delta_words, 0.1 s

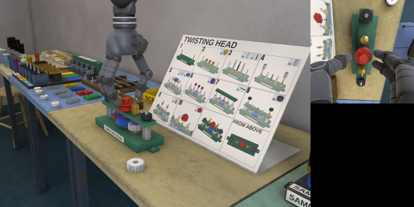R -76 219 740, 0 100 -1, -80 0 -60, 52, tips 0 -38 177, 15 36 178, -15 36 178. Base. Camera 334, 0 31 95, 100 0 0

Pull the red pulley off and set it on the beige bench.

R down 14 tipaway 0 open 1t500499500i500500500m500500500 B500500500
